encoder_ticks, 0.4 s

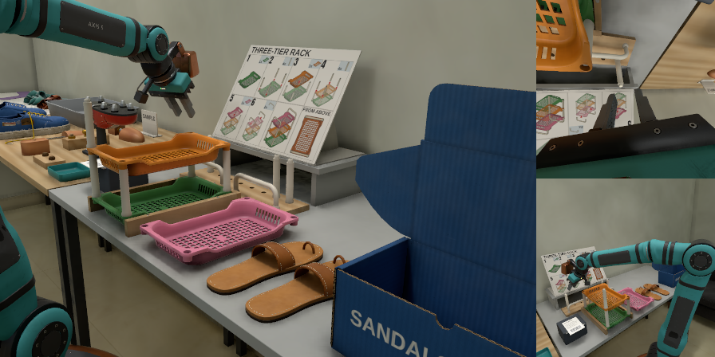R joints -38 -17 119 -1 40 1, 499 334 981, 50 37 -79, -60 80 0, 32. Base. Camera 91 -925 1195, 44 85 -29, 89 -46 1
1621,1849,3400,2040,2507,2061,32,0,0,2048

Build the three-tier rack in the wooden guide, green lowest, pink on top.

1633,1945,3378,2003,2429,2118,32,0,0,2048
